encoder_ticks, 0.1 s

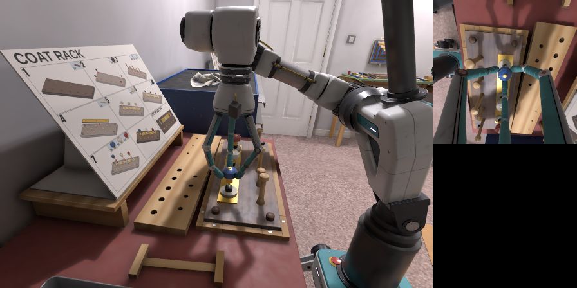R joints 132 4 -86 85 -70 97 -72, 507 154 83, 0 1 -100, 90 -43 -1, 31, tips 0 -22 199, 19 11 200, -19 11 199. Torso joints 102. Base. Camera 485 605 362, 11 -90 -42, -99 -13 3
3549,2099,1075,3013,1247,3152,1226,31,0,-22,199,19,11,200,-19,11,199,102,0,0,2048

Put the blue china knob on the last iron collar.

3545,2099,1071,3021,1240,3146,1230,15,0,-16,198,11,5,198,-12,7,197,102,0,0,2048
